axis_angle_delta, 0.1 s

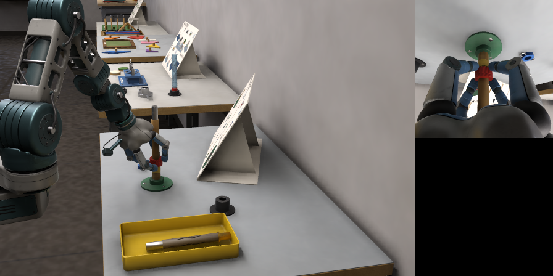R 496 109 84, 52 13 -84, 41 83 38, 38, tips 0 -28 157, 27 0 157, 0 29 157, -30 0 157. Base. Camera 106 -1155 642, 38 86 -35, 91 -41 1

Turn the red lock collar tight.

position: 0.0 0.1 0.0; rotation: -0.01 -0.03 -1.00 23.0; gripper: 2.3; thumb: 0.0 0.7 -0.3; index: -1.3 0.1 -0.5; middle: 0.1 -1.6 -0.7; ring: 1.5 0.1 -0.6
base: 0.0 0.0 0.0
